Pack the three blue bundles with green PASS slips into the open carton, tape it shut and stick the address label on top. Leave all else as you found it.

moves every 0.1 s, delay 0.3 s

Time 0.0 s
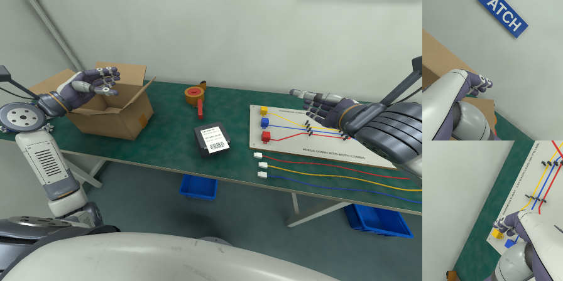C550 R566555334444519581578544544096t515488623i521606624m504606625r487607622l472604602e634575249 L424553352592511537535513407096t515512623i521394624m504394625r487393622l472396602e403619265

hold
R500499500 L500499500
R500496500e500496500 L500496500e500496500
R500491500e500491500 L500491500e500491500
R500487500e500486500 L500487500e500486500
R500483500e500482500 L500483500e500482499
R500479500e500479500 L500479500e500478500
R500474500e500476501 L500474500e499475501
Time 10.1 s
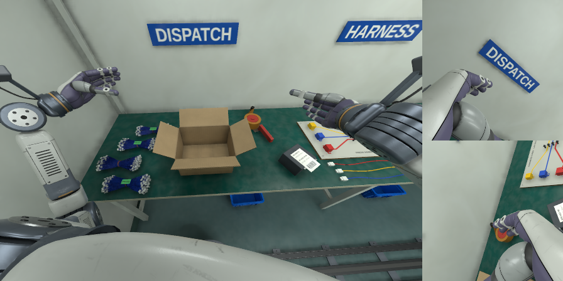C550 R566555334444519581578544544096t515488623i521606624m504606625r487607622l472604602e634575249 L424553352592511537535513407096t515512623i521394624m504394625r487393622l472396602e403619265

R510546509492487533500 L509514526478501518500t500487500i500511500m500512500r500512500l501506503
R510548509492489537500 L507521535476500519500m500507500r500506500l501507503
R510546508492492539500 L505526540476498520500t500489500i500505500r500507500l501507502
R509542507493495540500 L503532544477497522500t500496500m500504500l500503501e482451535
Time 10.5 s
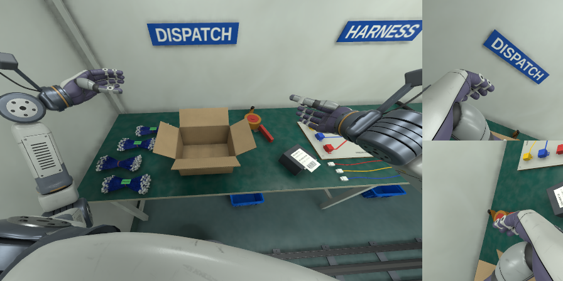C550 R567565337432509573560564548096t515488623i521606624m504606625r487607622l472604602e638577233 L426557356590529532533501406078t515500624i521408626m504406625r488405622l472404607e392609269

R508537505494498540500 L502535545479497523500t500488500i500506500m500504500r500504500l500503500
R507533503494501540500 L502539545481497525500t501474496i500514499m500509499
R506530502494503540500 L503542545483497527500t500495500i500503500m500502500
R504527502494506540500 L504544541487498529500t500511500i500496500
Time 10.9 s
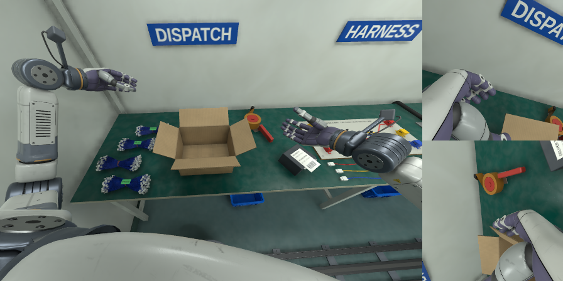C550 R570581339428478566515588545096t515488623i521606624m504606625r487607622l472604602e638579223 L428568371578560519537481409062t515490624i521414626m504413625r488413622l473410609e383590282

R503523501494507540500 L506547537491499530500
R502519498495508540500 L506550530495500531500
R500516497495509539500 L505552524498501531500
R498513496494510539500 L502555517502503531500
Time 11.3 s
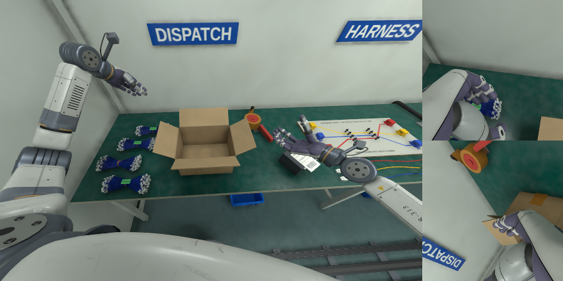C550 R573591340451451572469587538096t515488623i521606624m504606625r487607622l472604602e630595218 L427586387551586505548477415053t515485624i521417626m504416625r488415622l473413609e391582297

R497510497494510538500 L500558511505506530500
R497508496493511538500 L494561506507510526500
R496506496492511538500 L488561503507513520500
R496504496491511538500 L479558502507516512500
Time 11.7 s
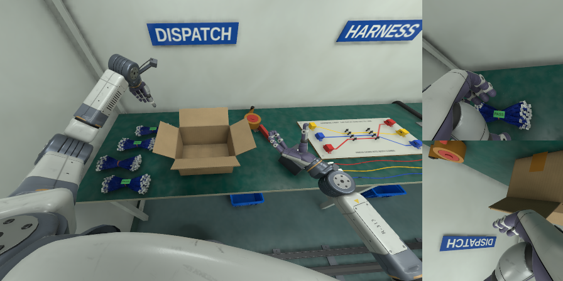C550 R575597340490441580433563538096t515488623i521606624m504606625r487607622l472604602e613614211 L425606396512599502553496415060t515491624i521415625m504416625r488415622l473413609e398585302

R496502496490510538500 L473556504505520505500e479507475
R497500497488509537500 L467553508502525498500
R497499497486509536500 L466546511500525493500
R499498498484508536500 L475529509500517493500
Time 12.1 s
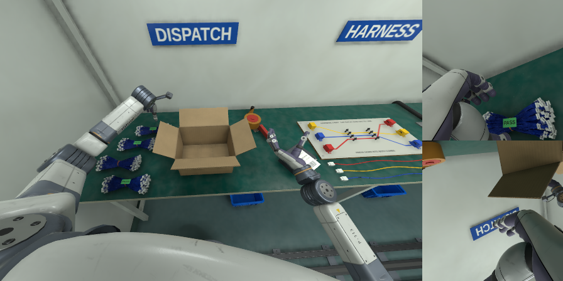C550 R575599339530456585415528544096t515488623i521606624m504606625r487607622l472604602e603621208 L419629398489599511535514407060t515491624i521415625m504416625r488415622l473413609e394591294

R500498498482506535500 L489511505501507496500
R503497499481504535500
R504496500480503535500
R505496501479501534500
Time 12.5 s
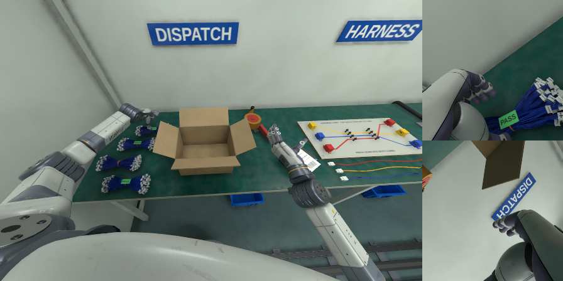C550 R576600338552494585415495552096t515488623i521606624m504606625r487607622l472604602e607620213 L409645401498599513510513401060t515491624i521415625m504416625r488415622l473413609e390590291

R506495502477498534500
R507496503476495533500
R509496504476494532500
R511497505477492532500
